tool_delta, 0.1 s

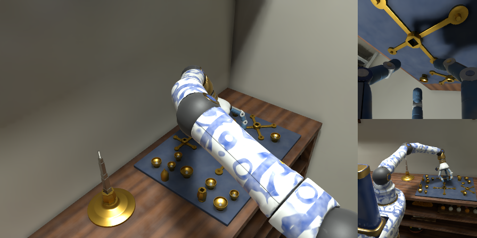R 163 704 855, 53 85 -5, 19 -6 98, 63, tips 0 -39 147, 34 19 147, -34 20 147. Base. Camera 802, -2 60 80, 100 3 0

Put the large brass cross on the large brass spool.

R500500500500500500506t500487500i492496502m490505500 B500500500
